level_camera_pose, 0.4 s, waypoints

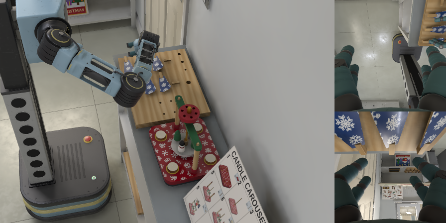R -59 1383 1529, -16 77 62, -97 0 -24, 71, tips 18 -44 131, 19 44 131, -19 43 131, -19 -44 131. L -113 1156 1723, 0 100 0, 23 0 -97, 112, tips 19 66 131, 19 -66 131, -19 -66 131, -19 66 131. Base. Camera 1475, 3 76 65, 100 -4 0
R485846632484577562403500476071t500500500i500500500m500500500r500500500 L472789681500600500523500403112t500500500i500500500m500500500r500500500 B500500500

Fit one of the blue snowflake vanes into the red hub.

R485847632485576563403500476071r500499500
